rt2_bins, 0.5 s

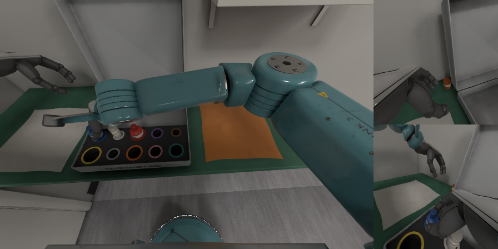R 437 271 62, -25 50 -83, 90 43 -1, 24, tips 15 26 124, 21 65 125, 4 65 125. L 583 393 122, 8 -49 -87, -99 -17 0, 53, tips 15 -13 124, 21 -81 125, 4 -81 126. Base. Camera 235 0 373, 59 0 -81, 0 -100 0

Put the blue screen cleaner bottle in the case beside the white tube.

0 128 128 126 128 128 128 231 128 122 130 129 131 129 128 130 129 128 128 128 128 128 128 113 128 128 128 128 128 128 128 128 128 128 128 128
